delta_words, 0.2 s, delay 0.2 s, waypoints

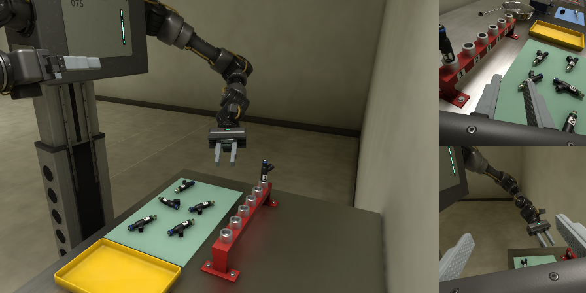R -277 74 587, 49 7 87, 85 -23 -47, 110. L 21 340 771, -9 39 -92, -99 8 13, 31. Camera 438, 1 36 93, 100 -2 0

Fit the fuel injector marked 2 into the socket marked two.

R right 0 tipaway 0 L left 58 down 3 away 10 tipaway 11 cw 14 tipright 3
